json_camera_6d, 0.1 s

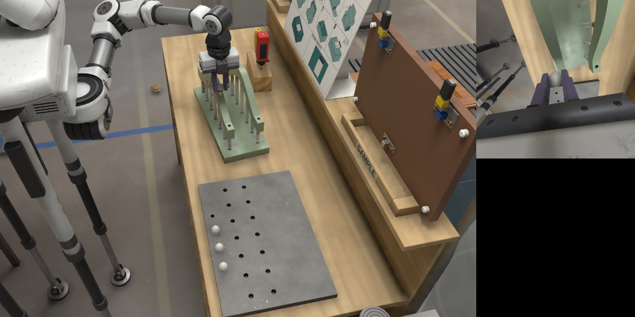R -55 -222 1365, 0 69 72, 96 -19 18, 21. Camera 1079, 0 -69 -72
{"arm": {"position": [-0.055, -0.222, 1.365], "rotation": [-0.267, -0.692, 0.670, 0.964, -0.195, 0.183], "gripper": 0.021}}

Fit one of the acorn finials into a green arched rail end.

{"arm": {"position": [-0.051, -0.274, 1.392], "rotation": [-0.280, -0.690, 0.668, 0.960, -0.204, 0.192], "gripper": 0.000}}
